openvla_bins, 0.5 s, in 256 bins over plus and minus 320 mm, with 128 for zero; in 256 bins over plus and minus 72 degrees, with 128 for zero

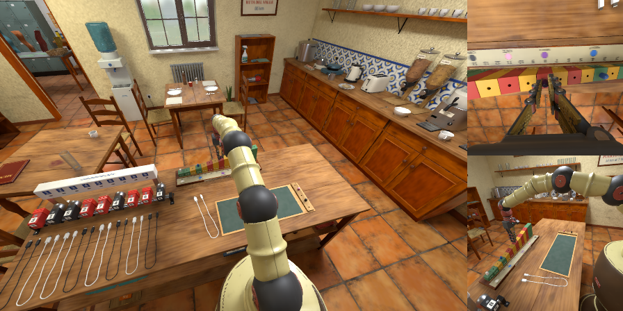R -91 2 1166, 0 73 68, -97 18 -19, 14. Base. Camera 947, 0 -73 -69

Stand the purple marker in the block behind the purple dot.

128 128 128 128 127 129 53 128 128 128
